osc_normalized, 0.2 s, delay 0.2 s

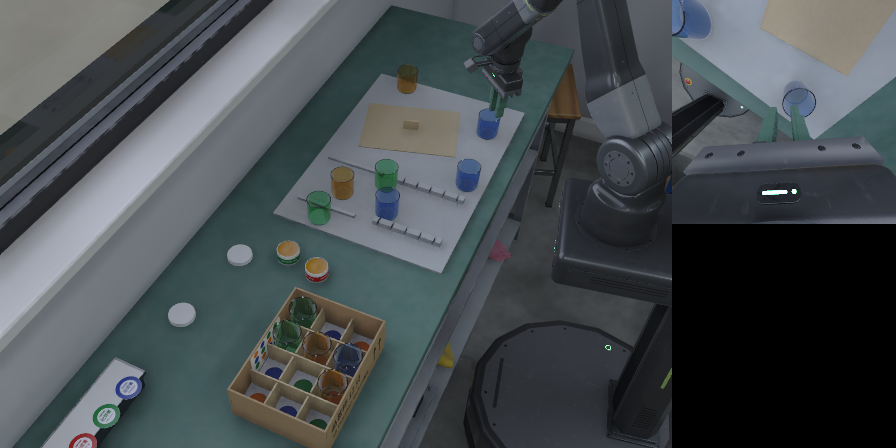R 353 -331 927, 0 0 -100, 58 -81 0, 18. Base. Camera 310 1194 2066, 20 -66 -72, -96 -28 -1

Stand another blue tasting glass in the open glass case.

[0.001, -0.001, -0.099, 0.000, 0.000, 0.000, 0.67, 0.000, 0.000, 0.000]
